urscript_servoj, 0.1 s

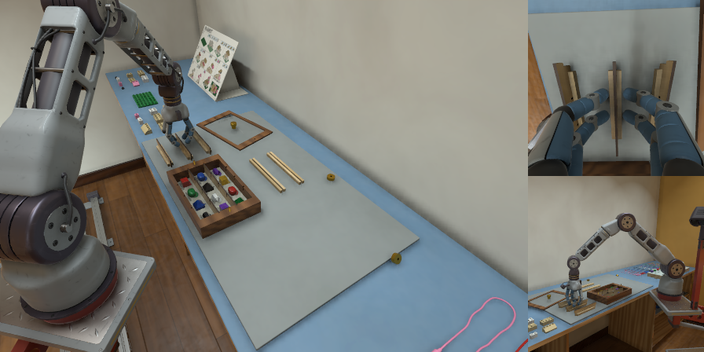R joints -3 45 90 1 45 50, 922 37 809, -1 1 -100, 68 -73 -1, 20, tips 18 -18 147, 18 18 147, -18 18 147, -18 -18 147. Torso joints 345. Base. Camera 53 -458 1402, 76 15 -63, 19 -98 0
servoj([-0.0579, 0.7815, 1.5745, 0.0090, 0.7931, 0.8724])
rq_move(215)
set_thumb([0.018, -0.018, 0.147])
set_index([0.018, 0.018, 0.147])
set_middle([-0.018, 0.018, 0.147])
set_ring([-0.018, -0.018, 0.147])
set_torso([0.345])
set_base([0.000, 0.000, 0.0000])

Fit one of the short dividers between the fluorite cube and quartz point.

servoj([-0.0579, 0.7842, 1.5760, 0.0092, 0.7878, 0.8722])
rq_move(233)
set_thumb([0.018, -0.013, 0.147])
set_index([0.018, 0.013, 0.147])
set_middle([-0.018, 0.012, 0.147])
set_ring([-0.018, -0.012, 0.147])
set_base([0.000, 0.000, 0.0001])
